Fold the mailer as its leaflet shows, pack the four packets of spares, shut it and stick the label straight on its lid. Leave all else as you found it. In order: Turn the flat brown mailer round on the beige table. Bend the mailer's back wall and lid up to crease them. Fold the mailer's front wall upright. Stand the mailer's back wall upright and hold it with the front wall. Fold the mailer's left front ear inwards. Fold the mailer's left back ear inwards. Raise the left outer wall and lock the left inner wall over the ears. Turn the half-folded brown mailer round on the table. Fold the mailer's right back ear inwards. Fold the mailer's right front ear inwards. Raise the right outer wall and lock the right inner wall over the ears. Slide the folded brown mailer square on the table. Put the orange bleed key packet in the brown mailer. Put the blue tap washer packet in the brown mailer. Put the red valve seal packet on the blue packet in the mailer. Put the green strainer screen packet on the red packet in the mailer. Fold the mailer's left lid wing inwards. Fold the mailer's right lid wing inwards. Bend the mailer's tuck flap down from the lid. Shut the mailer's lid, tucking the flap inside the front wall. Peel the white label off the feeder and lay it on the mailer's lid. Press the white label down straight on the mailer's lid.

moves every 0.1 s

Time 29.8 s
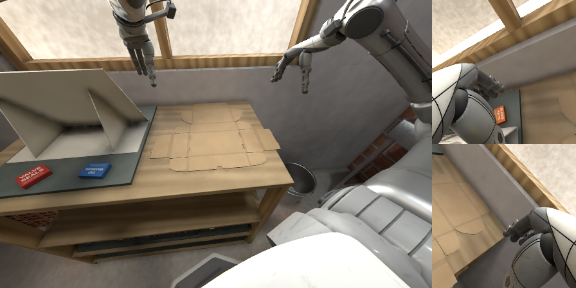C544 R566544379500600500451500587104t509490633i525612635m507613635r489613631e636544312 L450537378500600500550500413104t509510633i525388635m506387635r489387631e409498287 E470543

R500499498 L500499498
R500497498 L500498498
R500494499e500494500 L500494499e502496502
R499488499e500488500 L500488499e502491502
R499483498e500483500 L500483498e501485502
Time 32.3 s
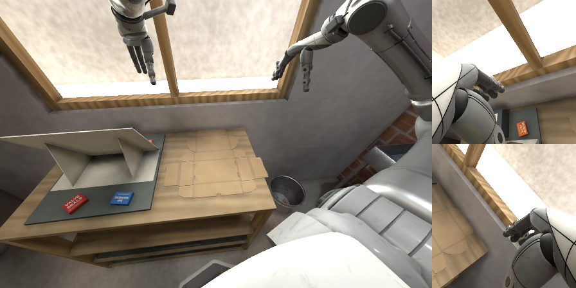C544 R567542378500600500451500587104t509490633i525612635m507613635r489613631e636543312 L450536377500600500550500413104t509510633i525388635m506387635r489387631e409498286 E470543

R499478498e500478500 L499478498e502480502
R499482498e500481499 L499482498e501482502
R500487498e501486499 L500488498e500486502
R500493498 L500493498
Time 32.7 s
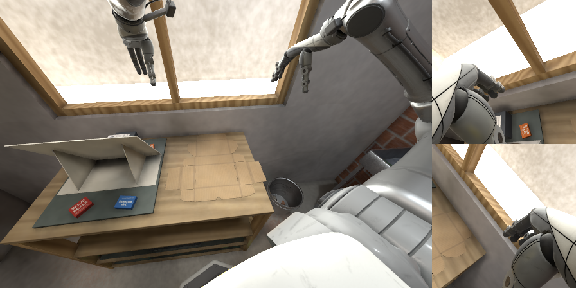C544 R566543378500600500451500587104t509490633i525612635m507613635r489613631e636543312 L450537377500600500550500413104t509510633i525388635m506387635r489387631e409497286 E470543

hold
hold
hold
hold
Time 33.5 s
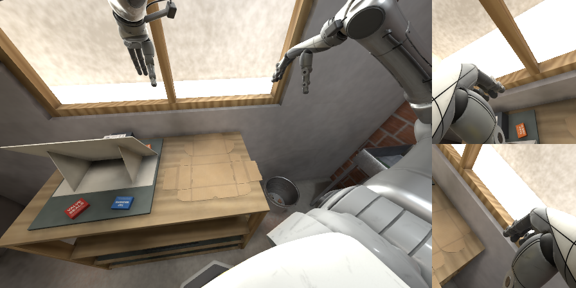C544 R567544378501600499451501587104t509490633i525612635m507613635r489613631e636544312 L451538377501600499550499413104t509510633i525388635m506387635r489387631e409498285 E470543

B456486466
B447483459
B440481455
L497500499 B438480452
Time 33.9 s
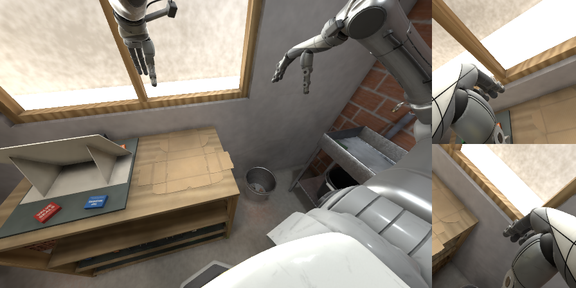C544 R567544378500600500451500587104t509490633i525612635m507613635r489613631e632545316 L451537377500600500550500413104t509510633i525388635m506387635r489387631e405498287 E470543

B438480452
B441481454
B448484459
B457486466
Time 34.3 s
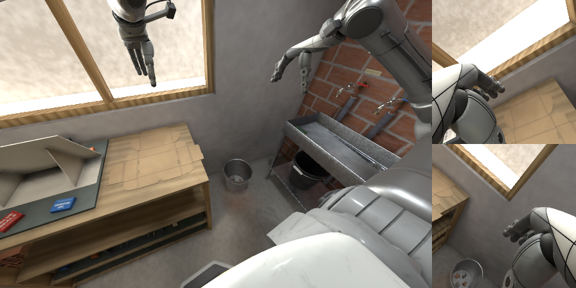C544 R566544378500600500451500587104t509490633i525612635m507613635r489613631e632544316 L450537378499600500550500413104t509510633i525388635m506387635r489387631e405498287 E470543

B468490475
B481493485
R497499501
hold
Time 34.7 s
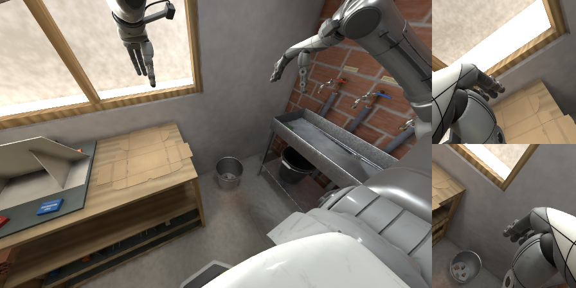C544 R566544379500600500451500587104t509490633i525612635m507613635r489613631e635543313 L450537378500600500550500413104t509510633i525388635m506387635r489387631e408499287 E470543

hold
hold
hold
hold
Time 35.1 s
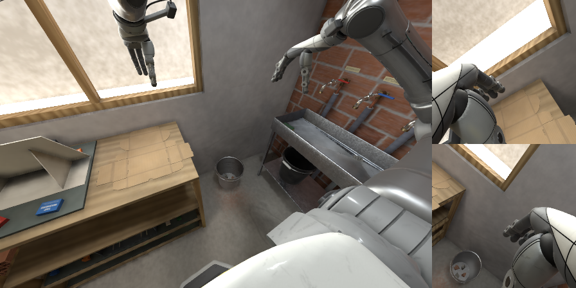C544 R567544378500600500451500587104t509490633i525612635m507613635r489613631e636544312 L451537377500600500550500413104t509510633i525388635m506387635r489387631e409498286 E470543

hold
hold
L498500499 E501500
E514501
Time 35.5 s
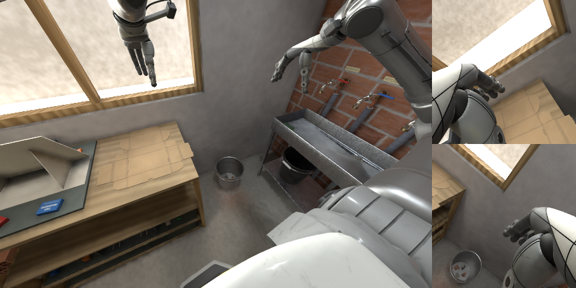C544 R567544378500600500451500587104t509490633i525612635m507613635r489613631e637544311 L451537378500600500549500413104t509510633i525388635m506387635r489387631e409498287 E470543

E541502
E574503
E600504
E608504
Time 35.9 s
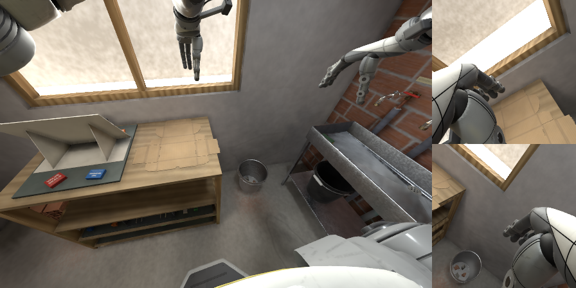C544 R606544354500600500478500598104t509490633i525612635m507613635r489613631e654544270 L495537387500600500522500402104t509510633i525388635m506387635r489387631e429498312 E487544

E595504
E564502
hold
hold
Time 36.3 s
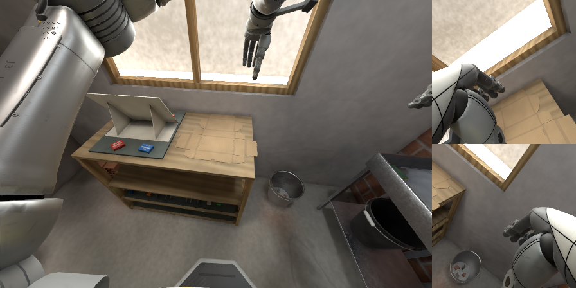C545 R636543321500600500505500600104t509490633i525612635m507613635r489613631e658544228 L537537383500600500495500400104t509510633i525388635m506387635r489387631e454498329 E503545

hold
hold
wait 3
Lt500503499i500495498m500498499
Lt498512495i500488494m500490495r500495497
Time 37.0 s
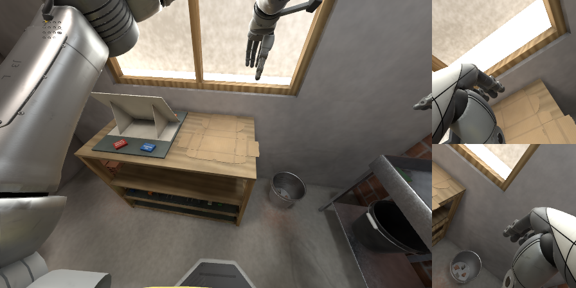C545 R636543320500600500506500600104t509490633i525612635m507613635r489613631e658544227 L539537383500600500494500400104t509512632i525386634m506386635r489387631e454498329 E503545

Lt498520490i500476484m500482489r500489494
Lt498524484i500472479m500477483r500475483
Lt498517487i500484485m500480483r500475481
Li500493491r500485486
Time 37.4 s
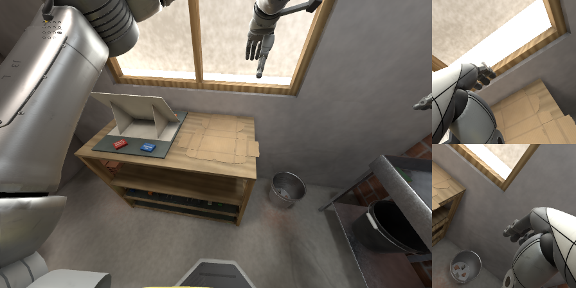C545 R636543320500600500506500600104t509490633i525612635m507613635r489613631e658544227 L539537383500600500494500400104t506538617i525359615m507360615r489360613e454498329 E503545

Lt500503497r500495493
Lm500499498r500498497
Li500499499
Rt500497499i500505498m500502499
Rt499488495i500514493m500510495r500505497
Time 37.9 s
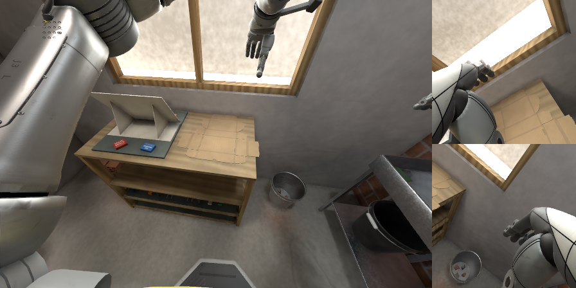C545 R636543320500600500506500600104t509489633i525613634m507613635r489613631e658544227 L539537383500600500494500400104t506539615i525358612m507357612r488357608e454498329 E503545

Rt498479489i500524484m500517489r500515491
Rt498477485i500521483m500523482r500522485
Rt498483488i500514487m500520483r500520484
Ri500508491
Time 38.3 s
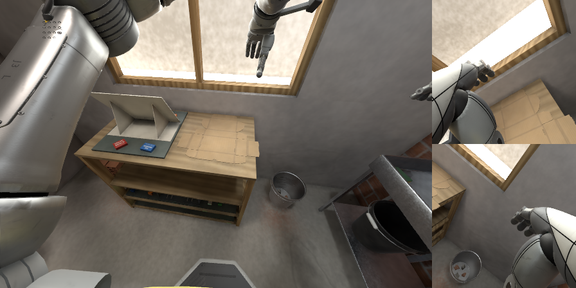C545 R636543320500600500506500600104t507473625i525638617m507638617r489635617e658544227 L539537383500600500494500400104t506539615i525358612m507357612r488357608e454498329 E503545

Rm500505495r500507493
Rt500497496r500505495
Rt500498497
Rt500499498
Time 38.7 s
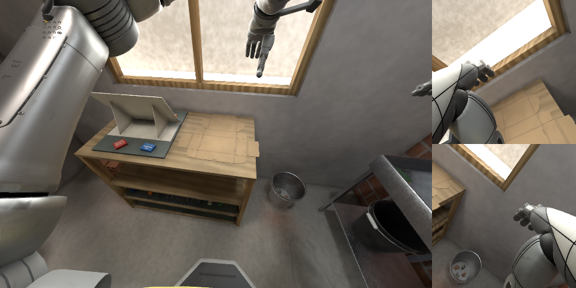C545 R636543320500600500506500600104t506461615i525642612m507643612r488643608e658544227 L539537383500600500494500400104t506539615i525358612m507357612r488357608e454498329 E503545

hold
L500500498500500499500
L504504496498500496500
L511510493495500491500e499509504
L518516489492499485500e497513506
